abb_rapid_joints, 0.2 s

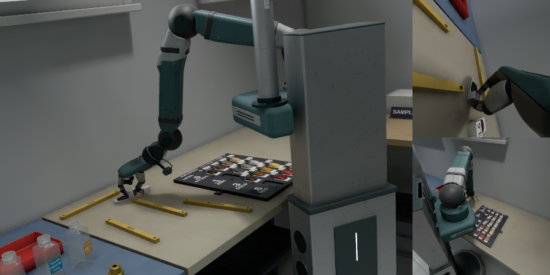R joints -58 65 106 -43 -26, 363 490 23, 38 11 -92, 18 96 19, 7, tips 15 31 124, 16 62 125, 7 44 69. Torso joints 799. Base. Camera -1137 708 582, 92 -31 -26, -34 -93 -11
MoveAbsJ [-58.4,65.0,106.3,-43.3,-26.3], vmax, fine, tool0;
g_MoveTo 6.6;
Set_thumb [15.2,31.4,123.6];
Set_index [15.9,62.0,125.0];
Set_middle [6.5,44.1,68.7];
Set_torso [798.9];
Set_base [0.0,0.0,0.0];

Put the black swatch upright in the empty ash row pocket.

MoveAbsJ [-57.6,64.3,105.3,-39.0,-15.5], vmax, fine, tool0;
g_MoveTo 0.0;
Set_thumb [15.6,35.7,122.5];
Set_index [16.5,56.9,123.7];
Set_middle [6.5,44.0,66.1];
